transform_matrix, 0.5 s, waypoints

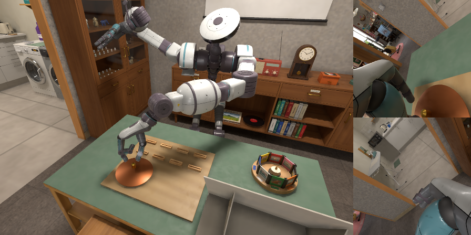R 489 -608 463, 86 -35 -37, -49 -78 -40, 119, tips 21 -14 152, 30 130 154, 6 130 155. L 950 -302 98, 34 5 -94, -33 94 -7, 15, tips 21 -33 153, 23 -83 155, 8 -54 93. Base. Camera 1464 -16 648, -83 -16 -53, -19 98 0
right matrix: 0.144 -0.486 0.862 0.489 -0.523 -0.777 -0.351 -0.608 0.840 -0.400 -0.366 0.463; gripper: 0.119; thumb: 0.021 -0.014 0.152; index: 0.030 0.130 0.154; middle: 0.006 0.130 0.155
left matrix: -0.881 -0.327 0.343 0.950 -0.332 0.942 0.046 -0.302 -0.338 -0.074 -0.938 0.098; gripper: 0.015; thumb: 0.021 -0.033 0.153; index: 0.023 -0.083 0.155; middle: 0.008 -0.054 0.093
base: 0.000 0.000 0.000

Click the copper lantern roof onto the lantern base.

right matrix: 0.144 -0.486 0.862 0.490 -0.523 -0.777 -0.351 -0.608 0.840 -0.400 -0.366 0.462
left matrix: -0.881 -0.328 0.341 0.950 -0.332 0.942 0.046 -0.302 -0.337 -0.073 -0.939 0.060; gripper: 0.006; thumb: 0.021 -0.038 0.153; index: 0.024 -0.074 0.155
